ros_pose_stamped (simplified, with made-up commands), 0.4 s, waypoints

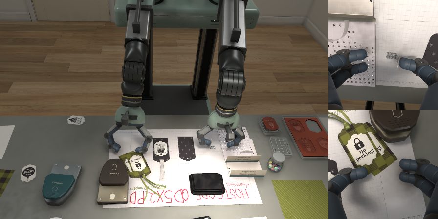R 685 -231 10, 54 -9 -84, -14 -99 2, 48, tips 0 -33 130, 12 31 130, -12 32 130. L 668 55 21, 0 3 -100, 0 -100 -3, 48, tips 0 33 129, 12 -32 131, -12 -32 131. Camera 1225 -173 703, -72 6 -69, 5 100 4
right_pose: {position: {x: 0.6849, y: -0.2306, z: 0.0097}, orientation: {x: 0.957, y: -0.062, z: 0.283, w: 0.028}}
right_gripper: {position: 0.0475}
right_thumb: {thumb_x: 0.0000, thumb_y: -0.0328, thumb_z: 0.1298}
right_index: {index_x: 0.0115, index_y: 0.0315, index_z: 0.1302}
right_middle: {middle_x: -0.0115, middle_y: 0.0322, middle_z: 0.1304}
left_pose: {position: {x: 0.6683, y: 0.0548, z: 0.0210}, orientation: {x: -1.000, y: -0.001, z: 0.000, w: 0.017}}
left_gripper: {position: 0.0477}
left_thumb: {thumb_x: 0.0000, thumb_y: 0.0328, thumb_z: 0.1295}
left_index: {index_x: 0.0115, index_y: -0.0319, index_z: 0.1306}
left_middle: {middle_x: -0.0115, middle_y: -0.0321, middle_z: 0.1306}

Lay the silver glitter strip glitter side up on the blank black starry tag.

right_pose: {position: {x: 0.6843, y: -0.2319, z: 0.0002}, orientation: {x: 0.957, y: -0.065, z: 0.282, w: 0.020}}
right_gripper: {position: 0.0548}
right_index: {index_x: 0.0115, index_y: 0.0326, index_z: 0.1305}
right_middle: {middle_x: -0.0115, middle_y: 0.0459, middle_z: 0.1364}
left_pose: {position: {x: 0.6682, y: 0.0486, z: 0.0205}, orientation: {x: -1.000, y: -0.001, z: 0.001, w: 0.017}}
left_gripper: {position: 0.0381}
left_thumb: {thumb_x: 0.0000, thumb_y: 0.0288, thumb_z: 0.1295}
left_index: {index_x: 0.0115, index_y: -0.0269, index_z: 0.1306}
left_middle: {middle_x: -0.0115, middle_y: -0.0262, middle_z: 0.1306}
